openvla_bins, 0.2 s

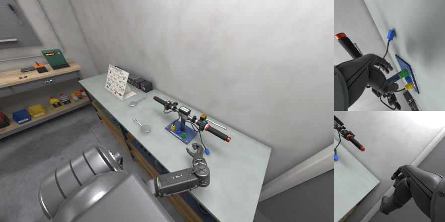R 386 398 353, 31 23 92, 37 -92 11, 31, tips 12 9 91, 13 69 91, 5 36 62, -8 34 55, -18 32 50. L 145 223 679, -52 -24 82, -85 29 -45, 36, tips 12 -15 104, 20 -64 106, 5 -63 105, -8 -34 55, -18 -33 49. Base. Head 43 40. Camera 692, 0 -77 -64

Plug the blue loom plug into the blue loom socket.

128 128 128 128 128 128 99 128 128 128 128 128 128 128 128 128 128 128 128 128 128 128 136 131 127 114 135 113 115 128 128 128 128 128 128 128 128 128 128 128 128 128 128 128 128 128 128 128 128
